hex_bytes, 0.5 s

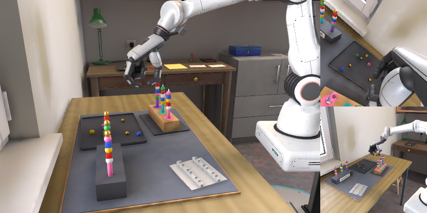R -60 268 983, 3 100 1, -95 4 -30, 6, tips 24 46 154, 25 87 156, 9 61 104, -14 57 93, -31 56 83. Base. Camera 427, 0 33 94, 100 0 0

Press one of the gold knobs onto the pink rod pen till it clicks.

A89B1CBA57D17FA7BEF348008008008008008008008008008008008008097F2806800800800
